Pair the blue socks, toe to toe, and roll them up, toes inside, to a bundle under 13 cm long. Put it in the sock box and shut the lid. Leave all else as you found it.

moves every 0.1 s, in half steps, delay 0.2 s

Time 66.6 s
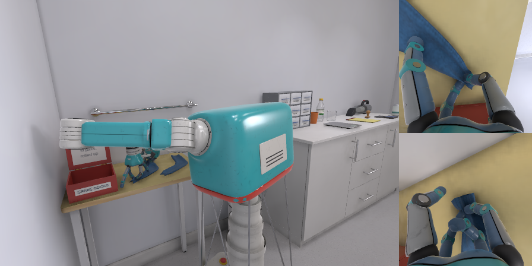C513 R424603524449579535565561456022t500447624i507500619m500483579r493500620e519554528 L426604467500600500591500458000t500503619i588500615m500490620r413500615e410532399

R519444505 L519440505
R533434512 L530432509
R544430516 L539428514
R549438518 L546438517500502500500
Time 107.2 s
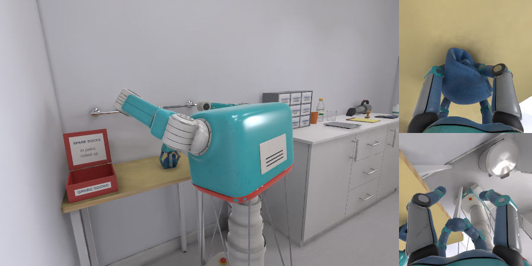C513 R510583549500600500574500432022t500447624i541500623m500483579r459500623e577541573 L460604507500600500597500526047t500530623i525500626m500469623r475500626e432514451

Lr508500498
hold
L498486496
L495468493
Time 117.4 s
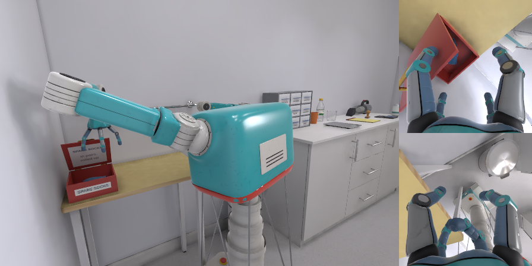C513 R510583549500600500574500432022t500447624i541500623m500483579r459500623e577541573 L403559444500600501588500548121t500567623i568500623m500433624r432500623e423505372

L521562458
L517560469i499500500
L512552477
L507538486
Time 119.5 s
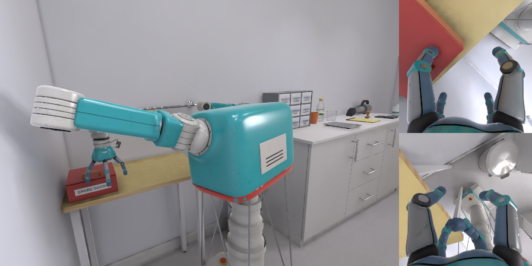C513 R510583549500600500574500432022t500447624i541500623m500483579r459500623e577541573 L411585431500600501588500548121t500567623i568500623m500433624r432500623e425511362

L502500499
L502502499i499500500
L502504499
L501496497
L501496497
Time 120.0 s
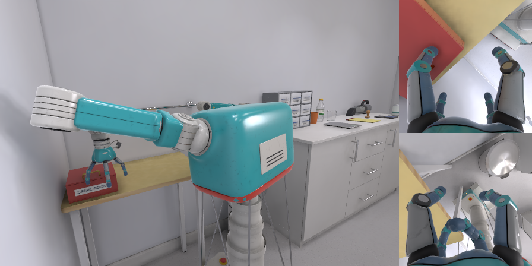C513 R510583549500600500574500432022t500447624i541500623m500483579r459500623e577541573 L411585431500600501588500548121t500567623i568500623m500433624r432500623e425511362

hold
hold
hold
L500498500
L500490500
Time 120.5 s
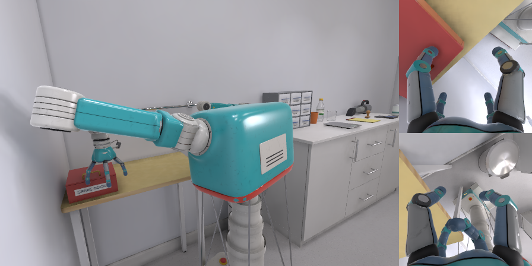C513 R510583549500600500574500432022t500447624i541500623m500483579r459500623e577541573 L411585431500600501588500548121t500567623i568500623m500433624r432500623e425511362

L502474499
L508452499
L521430498
L534420498
L544420501
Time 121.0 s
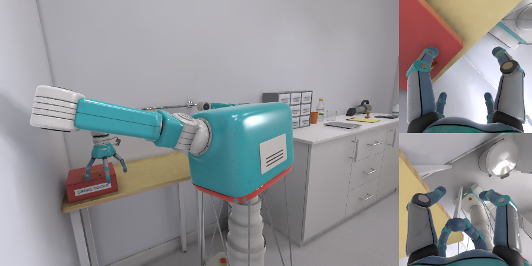C513 R510583549500600500574500432022t500447624i541500623m500483579r459500623e577541573 L412576431500600501588500548121t500567623i567500623m500433624r432500623e426510360

L544432501
L534450498
L521470498
L508486499
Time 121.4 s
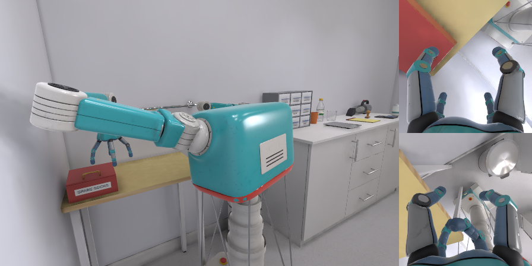C513 R510583549500600500574500432022t500447624i541500623m500483579r459500623e577541573 L420563431500600501588500548121t500567623i567500623m500433624r432500623e428509358

hold
hold
L502498499
hold
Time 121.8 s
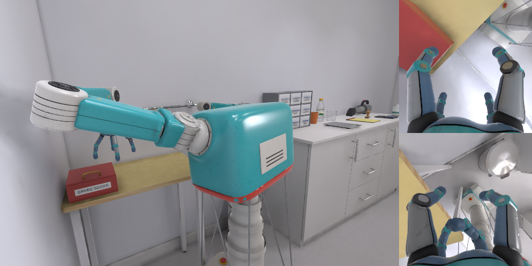C513 R510583549500600500574500432022t500447624i541500623m500483579r459500623e577541573 L422560431500600501588500548121t500567623i567500623m500433624r432500623e428508358

hold
hold
hold
hold
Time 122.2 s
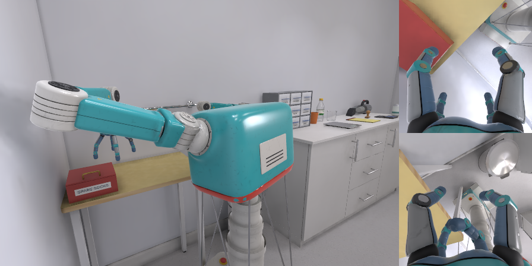C513 R510583549500600500574500432022t500447624i541500623m500483579r459500623e577541573 L422560431500600501588500548121t500567623i567500623m500433624r432500623e428508359

hold
hold
hold
hold
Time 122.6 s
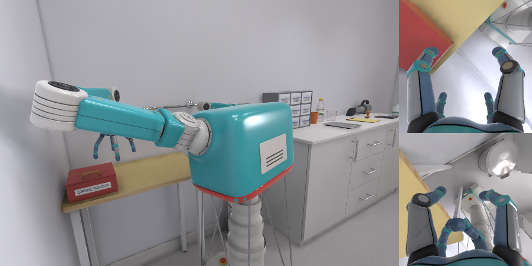C513 R510583549500600500574500432022t500447624i541500623m500483579r459500623e577541573 L422560431500600501588500548121t500567623i567500623m500433624r432500623e428508359

done
